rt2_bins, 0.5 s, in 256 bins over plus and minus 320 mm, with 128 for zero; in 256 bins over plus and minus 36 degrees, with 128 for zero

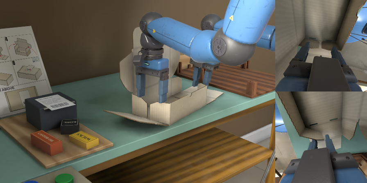R 500 -175 59, 14 0 -99, 99 2 14, 30. L 514 93 83, 0 0 -100, -100 0 0, 76. Base. Camera -181 964 466, 62 -72 -32, -76 -65 0

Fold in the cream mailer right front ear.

0 130 156 128 128 128 128 173 128 128 128 128 128 128 48 128 128 128
